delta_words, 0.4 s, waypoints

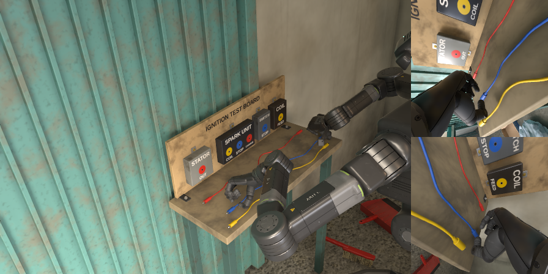R 396 903 1425, 36 83 43, -71 -5 70, 11, tips 18 28 106, 18 65 108, 6 44 74, -10 40 66, -21 39 60. L 8 903 1033, -42 83 -37, 71 5 -71, 11, tips 18 -29 107, 18 -65 108, 6 -44 74, -10 -40 66, -21 -39 60. Base. Camera 925, -5 52 86, 99 10 0

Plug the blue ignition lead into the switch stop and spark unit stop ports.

R left 6 down 19 away 1 tipaway 0 close 11t501509497i501491496m500500498r500500498l500500498 L left 2 down 18 away 8 tipaway 0 close 11t501492497i502509496m500500498r500500498l500500498 B500500500
